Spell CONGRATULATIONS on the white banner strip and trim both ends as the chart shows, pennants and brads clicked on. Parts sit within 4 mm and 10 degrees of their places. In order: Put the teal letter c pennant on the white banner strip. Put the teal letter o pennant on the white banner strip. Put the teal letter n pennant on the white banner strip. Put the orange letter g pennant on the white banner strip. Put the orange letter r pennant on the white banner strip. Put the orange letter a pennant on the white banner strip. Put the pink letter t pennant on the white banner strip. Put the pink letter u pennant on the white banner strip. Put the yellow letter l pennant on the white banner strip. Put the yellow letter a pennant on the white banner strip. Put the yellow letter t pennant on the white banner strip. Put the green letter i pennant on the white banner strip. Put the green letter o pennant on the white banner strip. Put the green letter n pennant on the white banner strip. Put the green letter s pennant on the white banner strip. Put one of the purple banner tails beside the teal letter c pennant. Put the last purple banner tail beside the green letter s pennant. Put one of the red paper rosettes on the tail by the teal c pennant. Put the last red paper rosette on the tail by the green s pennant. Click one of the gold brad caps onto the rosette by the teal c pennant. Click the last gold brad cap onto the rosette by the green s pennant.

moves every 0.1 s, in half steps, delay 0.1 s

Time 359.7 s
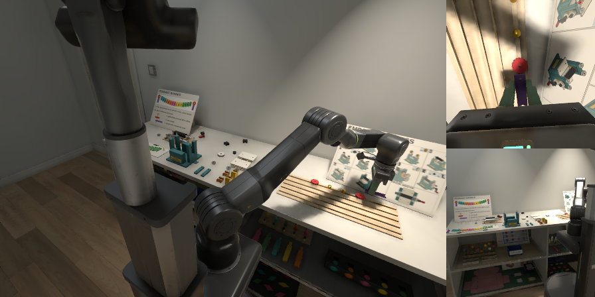C529 R663649431499600500550500586021e577561408

R499500498 B500550500
B500541500
B500527500
B500511500
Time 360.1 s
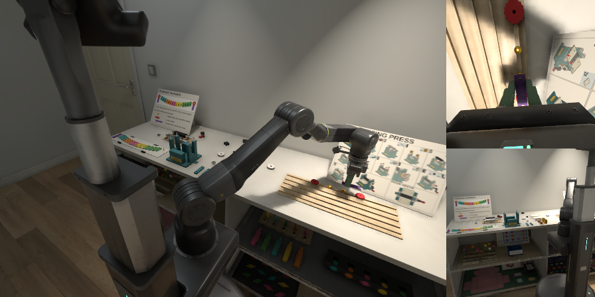C529 R644649442500600500550500586021e559561418

hold
hold
R484496498 B500501500
R467492499500500500500
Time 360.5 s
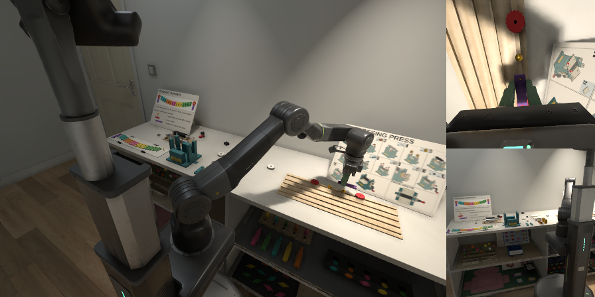C529 R642649443500600500550500586021e557561420

R449486513
R437486527500502500500
R419484540500506500500
R406480547500510500500
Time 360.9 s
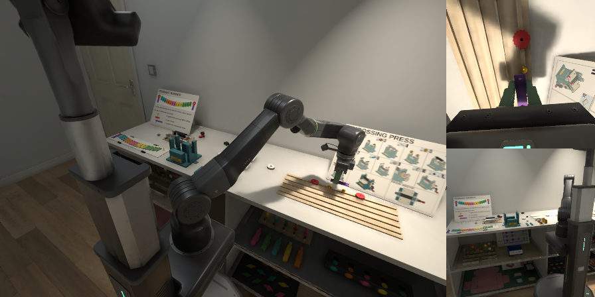C529 R632647446500600500551500586021e550552421

R402478550499514502500
R402480550499516502500
R402480550500518500500
R402480550500520500500
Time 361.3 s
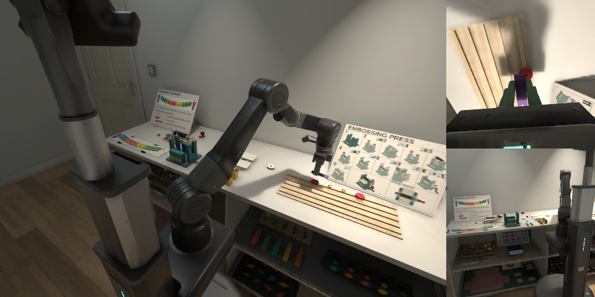C529 R611643457500600500559500581021e536541424

R402480550500520500500
R402480550499520502500
R402480550501522502500
R402480550502524501500
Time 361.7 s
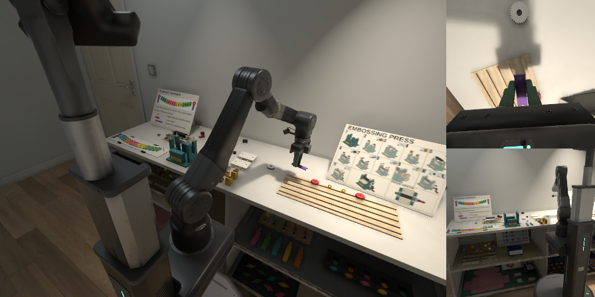C529 R590639468500600500571500571021e522533426

R402480550500524500500
R402480550500524500500
R404482551499526502500
R404482551501526502500
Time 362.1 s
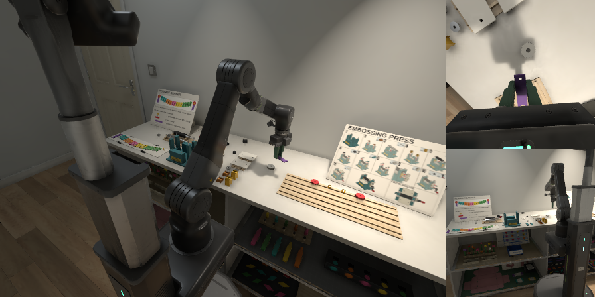C529 R569635479501600500583500556021e509527428

R404480551502526501500
R402480548500528500500
R402480550500528500500
R404482551501528502500
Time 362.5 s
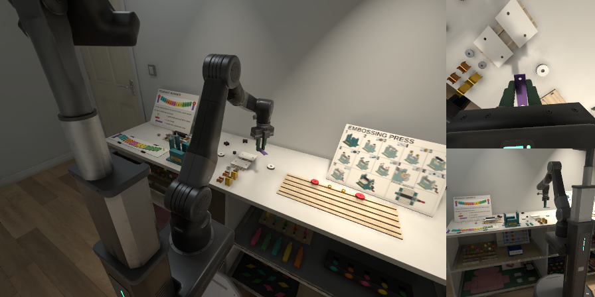C529 R548631491500600500592500538021e498524429

R404482549501528502500
R404480549499528502500
R404480551500526500500
R404482549500526500500
